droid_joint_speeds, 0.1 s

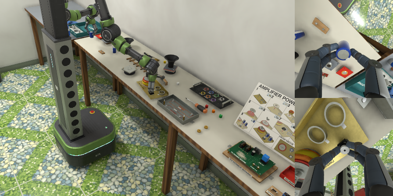R joints 64 12 57 37 -85 64, 314 -548 40, -2 0 -100, -72 -69 1, 13, tips 0 -15 145, 12 14 145, -12 15 146. L joints 13 -16 107 -38 -106 -72, 309 341 155, 0 0 -100, -59 81 0, 26, tips 0 22 145, 12 -21 146, -12 -21 146. Torso joints 839. Base. Camera -699 -1787 1101, 51 64 -58, 80 -60 4

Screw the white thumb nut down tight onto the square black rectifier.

[-0.12, -0.45, 0.55, -0.05, 1.45, 1.90, 1.00, 0.000, 0.000, 0.000, 0.000, 0.000, 0.000, 0.000, 0.000, 0.000, 0.00, 0.00, 0.00, 0.00, 0.00, 0.00, 0.91, 0.000, 0.000, 0.000, 0.000, 0.000, 0.000, 0.000, 0.000, 0.000, 0.000, 0.000, 0.000, 0.00]
